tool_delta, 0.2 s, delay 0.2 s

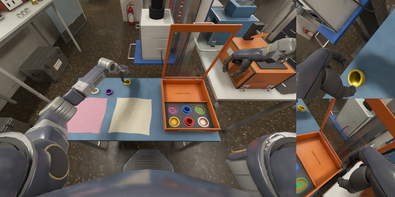R 382 363 373, 0 100 0, -46 0 89, 22, tips 15 28 124, 23 65 125, 6 65 125, -10 40 66, -22 39 59. L -165 601 555, 0 100 0, -36 0 -93, 54, tips 15 -12 124, 24 -81 125, 6 -81 125, -10 -40 66, -21 -39 59. Base. Head 0 58. Camera 665, 0 85 53, 100 0 0

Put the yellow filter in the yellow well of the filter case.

R500500500500500500499t500500500m500500500r500500500l500500500 L502500501500500500501t500500500i500500500m501500501r500500499l500500499 B500500500
